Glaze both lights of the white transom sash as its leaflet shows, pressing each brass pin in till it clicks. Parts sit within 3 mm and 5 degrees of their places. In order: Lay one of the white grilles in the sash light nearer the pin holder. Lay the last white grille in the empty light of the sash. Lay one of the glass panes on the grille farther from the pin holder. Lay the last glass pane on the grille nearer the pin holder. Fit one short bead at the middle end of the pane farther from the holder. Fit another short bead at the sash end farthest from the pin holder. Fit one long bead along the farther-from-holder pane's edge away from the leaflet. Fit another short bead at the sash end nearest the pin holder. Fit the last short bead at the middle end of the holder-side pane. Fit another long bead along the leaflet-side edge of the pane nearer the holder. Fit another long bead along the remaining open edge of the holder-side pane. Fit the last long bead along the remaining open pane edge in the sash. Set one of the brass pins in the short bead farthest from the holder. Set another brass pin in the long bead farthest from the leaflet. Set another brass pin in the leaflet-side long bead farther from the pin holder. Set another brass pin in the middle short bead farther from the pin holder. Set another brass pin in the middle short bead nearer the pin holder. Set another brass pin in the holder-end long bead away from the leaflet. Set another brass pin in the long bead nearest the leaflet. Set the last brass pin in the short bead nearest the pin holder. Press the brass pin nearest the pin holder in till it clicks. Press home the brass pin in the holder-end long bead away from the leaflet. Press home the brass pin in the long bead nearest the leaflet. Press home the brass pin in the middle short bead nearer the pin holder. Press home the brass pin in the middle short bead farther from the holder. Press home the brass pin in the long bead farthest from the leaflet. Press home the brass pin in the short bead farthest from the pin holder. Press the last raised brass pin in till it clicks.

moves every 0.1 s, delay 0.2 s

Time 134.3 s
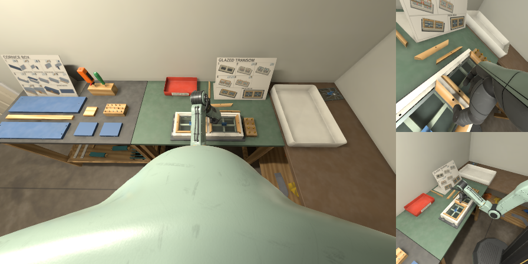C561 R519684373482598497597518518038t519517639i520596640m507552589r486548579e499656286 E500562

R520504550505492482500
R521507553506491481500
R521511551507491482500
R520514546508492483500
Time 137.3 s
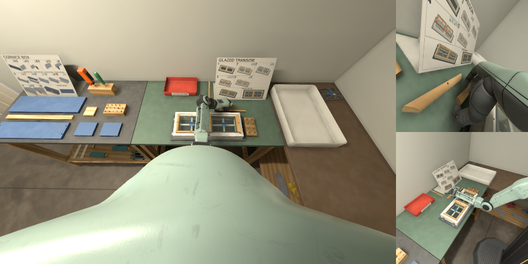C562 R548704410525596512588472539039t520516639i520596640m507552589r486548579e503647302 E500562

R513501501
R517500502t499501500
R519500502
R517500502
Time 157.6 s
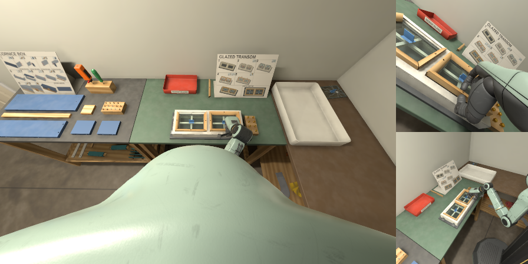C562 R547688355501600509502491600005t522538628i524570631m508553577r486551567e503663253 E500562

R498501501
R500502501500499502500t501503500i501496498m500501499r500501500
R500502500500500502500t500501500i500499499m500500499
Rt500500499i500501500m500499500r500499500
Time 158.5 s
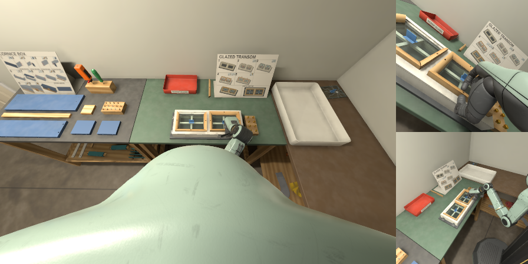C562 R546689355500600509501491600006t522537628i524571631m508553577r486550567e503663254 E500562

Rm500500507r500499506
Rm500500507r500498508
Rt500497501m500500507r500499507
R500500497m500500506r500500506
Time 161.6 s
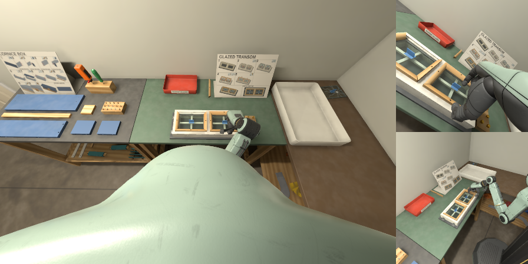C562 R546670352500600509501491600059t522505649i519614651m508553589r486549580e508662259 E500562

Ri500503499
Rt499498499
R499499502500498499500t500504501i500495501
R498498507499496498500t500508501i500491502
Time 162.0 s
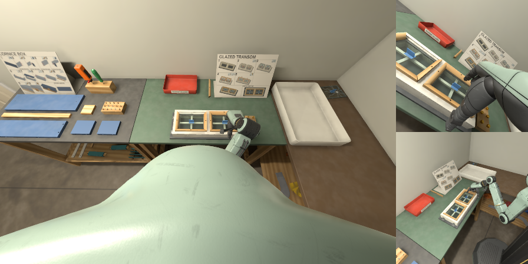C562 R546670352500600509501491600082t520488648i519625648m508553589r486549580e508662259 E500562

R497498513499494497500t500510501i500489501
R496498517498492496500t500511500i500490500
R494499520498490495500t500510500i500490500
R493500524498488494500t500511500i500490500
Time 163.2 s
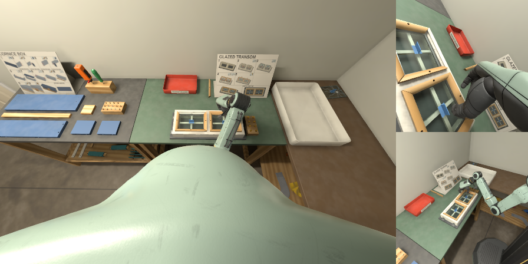C562 R539670381522597507452504588029t520522649i520587650m508552589r486549580e515654286 E500562

R491504529503485492500t500505500
R492504529503485492500t500508498i501489498m500500499r500500499
R492504529503484492500t500501500i500498500m500500501r500500501
R492504529504484492500t500501500i500498500m500500501r500500501
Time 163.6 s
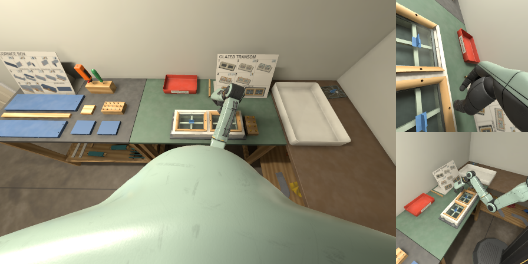C562 R535672394531594515434510574015t519532649i520579650m508552589r486549580e515650294 E500562

R491505529504485492500t501510498i501492498m500500498r500500498
R492506528505485493500t500501500i500502500m499500500r500500499
R492506528505484493500
R492506528505484493500m500500501r500500501
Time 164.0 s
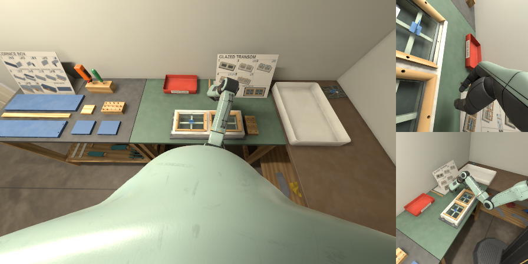C562 R532674408538588528420516557004t520539648i522571649m508553589r486549579e515646302 E500562

R493507528506484494500r500500501
R493508528507485494500
R493508528507485494500
R493509527507484495500
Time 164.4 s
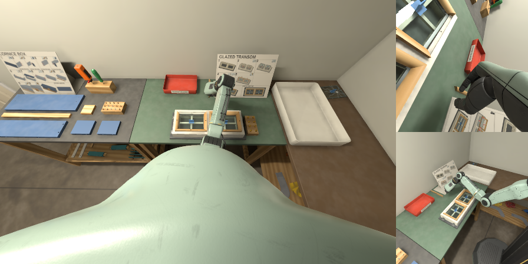C562 R529677421538582544410521538011t519535649i521577650m508553590r486549579e515641309 E500562

R494510527507485496500
R495512526507486496500
R495512523506487497500
R496512518505490498500
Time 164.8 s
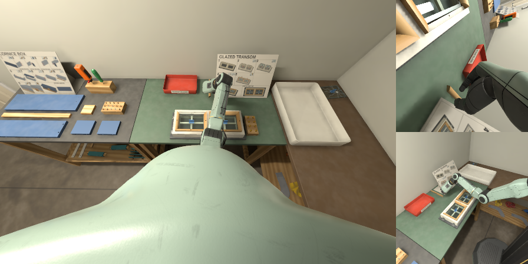C562 R526681434532574559405526519011t519535649i521577650m508553590r486549580e516634317 E500562

R498512513504492498500
R499512509503494499500
R499509506502497500500
R500504502501499500500
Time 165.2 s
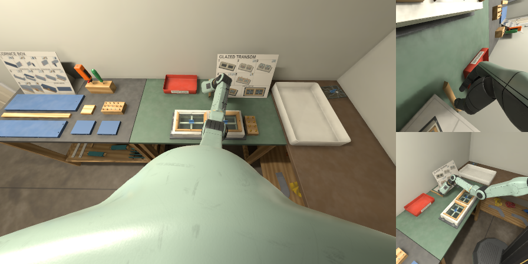C562 R524686442526569568405529506011t519535649i521577650m508553590r486549580e518628322 E500562

R500500500
hold
R500500499
R500504499
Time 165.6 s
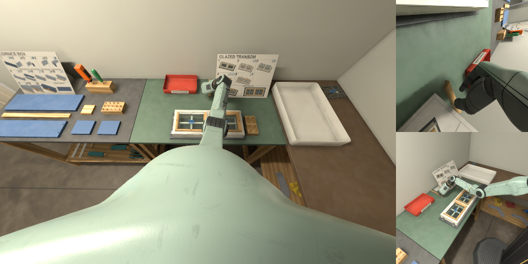C562 R524688443524568570405529505011t519535649i521577650m508553590r486549580e518627323 E500562

R500511500498501500500
R500516500
R500517500
R500517499t500504500i500498500
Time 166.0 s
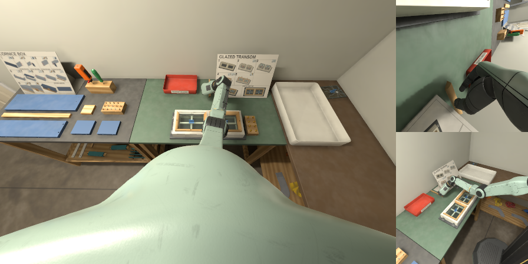C562 R524692443525569568405529505011t519535649i521577650m508553590r486549580e518626324 E500562

R500512500t500505500i500496500
R500507500t500505500
R500503500t500504500i500496500
R500501499499500500500t500504500i500496500
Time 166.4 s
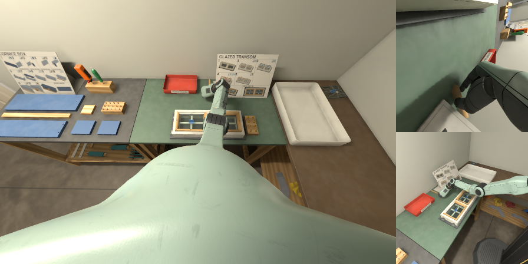C562 R524697443525569568405529505006t519539649i521575650m508552589r486549580e518624326 E500562

Rt500504500i501496500
Rt500504500i501496500
Rt500500499i500499500
Rt500503499i500497499m500500498r500500498
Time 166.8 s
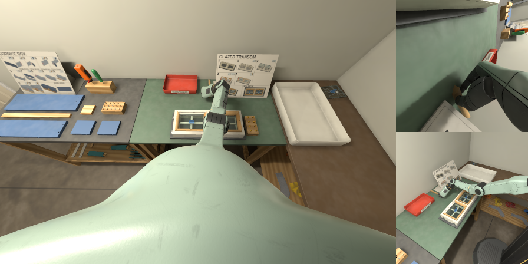C562 R524698443525569568405529505000t519543649i522571650m508552589r486549580e518623326 E500562

Rm500500496r500500497
Rt501504499i501496499r500500496
R498500497499501500500m500500496r500500497
R495500490496504501500m500500497r500501497
R492500484493507501500i500497499
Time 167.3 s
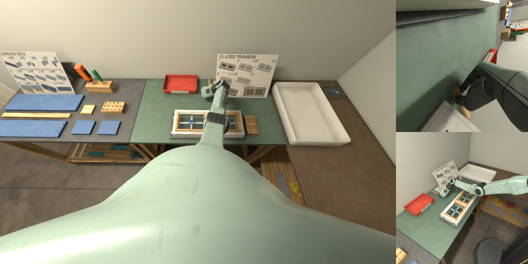C562 R524697443525569567405529505000t519543648i522570650m508553586r486549576e518624325 E500562

R490499480490508501500m500500498
R489499478487510501500
R489498478484512502500
R488499478482512503500
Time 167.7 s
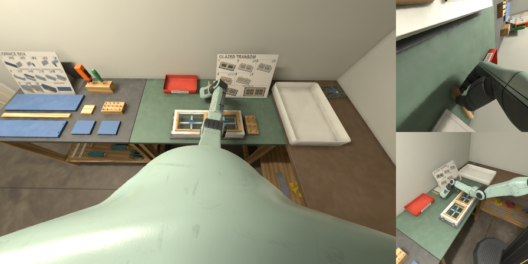C562 R521697435530577556405529512000t519543648i522569650m508553583r486550574e514631320 E500562

R488499478482511503500
R487499478483511503500
R486500479484512504500
R484500481486514504500
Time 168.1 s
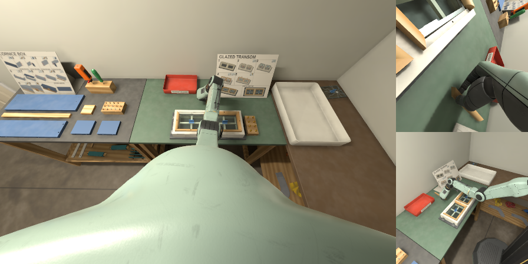C562 R516697424534589529407529521000t519543648i522569650m508553582r486550574e511630322 E500562

R481500483488515504500
R477501486491516503500
R475501490493518503500
R474501492495519502500
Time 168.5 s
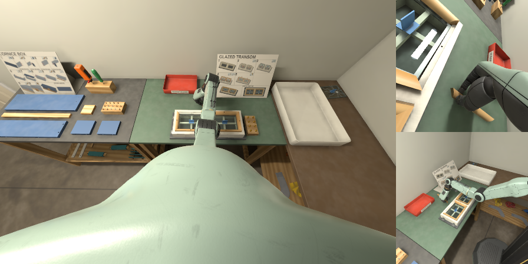C562 R508697415532595504411529535000t519544648i522569650m508553582r486550574e507631322 E500562

R473501495498519501500
R472501497500518501500
R472501499500518500500
R475501500500516500500
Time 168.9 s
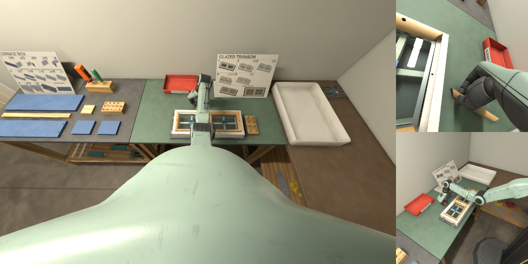C562 R496697411529595489423530557000t519543648i522568650m508553582r486550574e501635318 E500562

R479501500501512500500
R486501500501508500500
hold
hold
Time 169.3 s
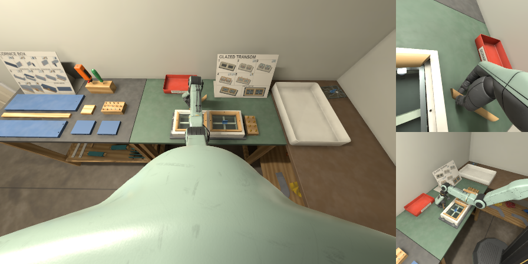C562 R486697411526595483438530573000t519543648i522568650m508553582r486550574e497637316 E500562

hold
Rt501502500i500499500
Rt499500500i500501500
Rt500499500
Ri500501500
Rt501499500i500501500
Rt501498500i500502500
Rt500495500i499506500
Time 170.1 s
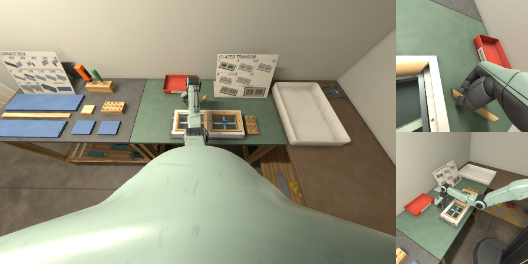C562 R486697411526595484439529573001t519541648i522569650m508553582r486550574e496637316 E500562

Rt501493500i499507500m500500503r500499503
Rr500499504
Rt500497500i499506501m500501504r500499504
R500496501i499506501m500500503r500500503
R500489500m500500503
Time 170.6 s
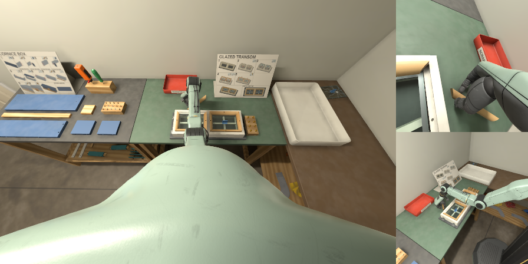C562 R486697411526595484439529573010t520535648i521574649m508553585r486548577e496637316 E500562

R500479500i499502500
R500469500t500501500i500499500m500500502r500500501
R500467501i500498500
R500474500
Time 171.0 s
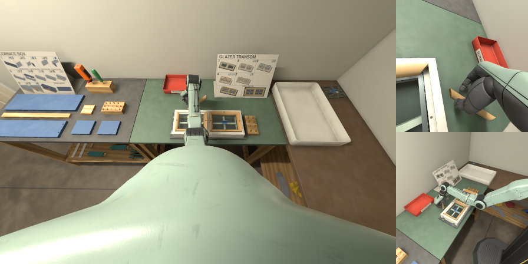C562 R486691411526595484438529573013t519534648i520579650m508553588r486549579e497637316 E500562

R500485500
R500495500
R500499500
hold
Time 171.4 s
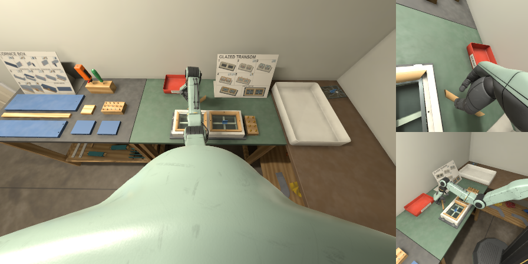C562 R486681411526595484438529573011t519535648i520578650m508553589r486549580e496635317 E500562

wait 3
Rt500495502i499507502
Rt500480503i499522503
Rt500466502i499533501
Rt501463499i500536497
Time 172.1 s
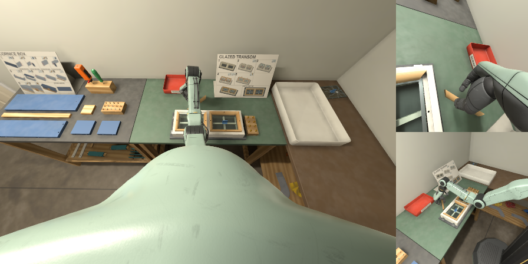C562 R486681411526595484439529573016t519532650i520582652m508553589r486549580e496635318 E500562

Rt500470496i500526495
hold
hold
hold
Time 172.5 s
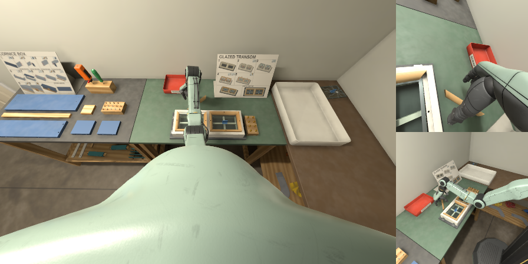C562 R486681411526595484438529573077t520491649i519621650m508553589r486549580e496635318 E500562

hold
Rt500504501i500499500
R501499501500500501500t500508501i500496500
R503498502t500511501i500494500
R504498503501499501500t500511500i500495499
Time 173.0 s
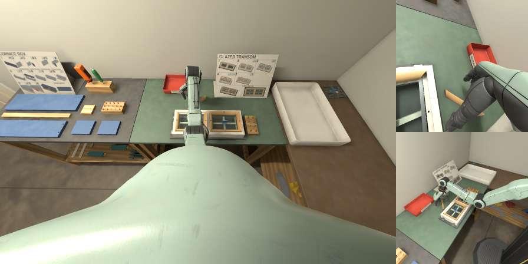C562 R486681411526595484438529573077t519489648i519618650m508553589r486549580e497635318 E500562

R503498503501499502500t500511500i500495499
R503498502t500511500i500494499
R503498502501500501500t500509499i500492500
R504499503501499502500t500510494i500490496
